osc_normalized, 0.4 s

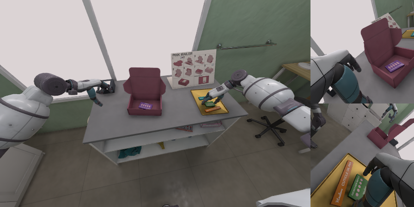R 686 -511 23, 10 0 -100, 4 100 0, 57, tips 21 5 153, 21 110 155, 9 55 93. L 700 235 177, 4 -27 -96, -86 49 -17, 59, tips 21 -4 154, 21 -112 155, 9 -54 93. Base. Head -8 49. Camera 203 -10 635, 65 -9 -75, -14 -99 0

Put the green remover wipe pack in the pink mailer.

[-0.001, 0.004, 0.008, 0.000, 0.000, 0.000, 0.31, 0.004, 0.069, -0.054, 0.003, -0.063, -0.053, 0.000, 0.000, 0.000, 0.000, 0.000, 0.000, 0.000, 0.000, 0.000, 0.01, 0.000, 0.000, 0.000, 0.000, 0.000, 0.000, 0.000, 0.000, 0.000, 0.000, 0.000, 0.000, 0.000, 0.000]
